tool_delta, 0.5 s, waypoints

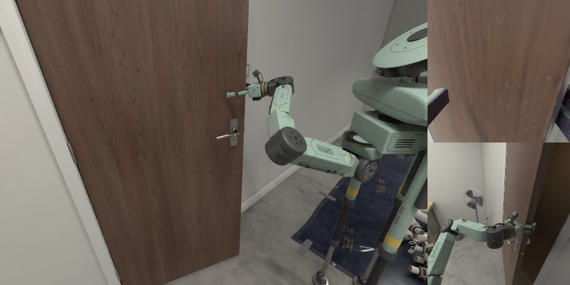R 84 244 1027, -88 17 45, 46 0 89, 120. Camera 1455, -1 45 89, 100 3 0

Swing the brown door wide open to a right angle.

R484396402498500500500
